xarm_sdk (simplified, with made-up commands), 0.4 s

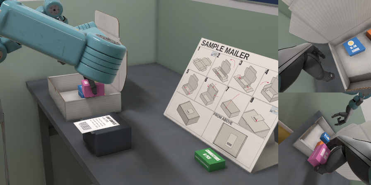R 436 -100 122, 20 -8 -98, 36 93 0, 60, tips 15 8 124, 21 82 125, 4 83 125. L 509 213 133, -27 4 -96, -96 -9 27, 41, tips 15 -8 125, 15 -85 125, 6 -44 74. Base. Camera -133 -1095 533, 57 74 -36, 79 -61 0
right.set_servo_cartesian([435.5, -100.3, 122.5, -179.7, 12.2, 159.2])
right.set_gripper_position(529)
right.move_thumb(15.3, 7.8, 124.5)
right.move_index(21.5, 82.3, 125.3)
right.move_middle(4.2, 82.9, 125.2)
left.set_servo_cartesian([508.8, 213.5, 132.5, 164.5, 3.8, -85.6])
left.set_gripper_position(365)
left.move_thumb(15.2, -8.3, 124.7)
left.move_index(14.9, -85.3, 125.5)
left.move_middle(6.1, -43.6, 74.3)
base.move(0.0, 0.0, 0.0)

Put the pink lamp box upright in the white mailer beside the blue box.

right.set_servo_cartesian([442.6, 3.5, 122.2, -179.6, 12.1, 163.5])
right.set_gripper_position(399)
right.move_thumb(16.1, 21.1, 123.6)
right.move_index(21.3, 73.7, 124.6)
right.move_middle(4.2, 78.2, 124.5)
left.set_servo_cartesian([508.7, 213.6, 132.4, 164.5, 3.8, -85.6])
left.set_gripper_position(363)
left.move_thumb(15.2, -8.1, 124.6)
left.move_index(14.9, -85.0, 125.5)
left.move_middle(6.1, -43.7, 75.0)
base.move(0.0, -0.1, 0.0)
